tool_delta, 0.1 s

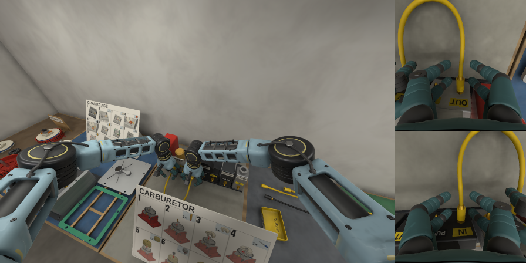R -27 619 339, -9 100 1, -95 -9 30, 32, tips 19 -24 131, 19 24 131, -19 24 131, -19 -25 131. L -139 618 371, 7 100 -4, -95 8 31, 32, tips 19 24 131, 19 -24 131, -19 -24 131, -19 24 131. Base. Camera 677, 0 66 75, 100 0 0

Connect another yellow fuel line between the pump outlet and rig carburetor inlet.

R500500500500500500499t500501501i500500501m500499500r500501500 L500500500500500500497t500498500i500501500m500501500r500499500 B500500500
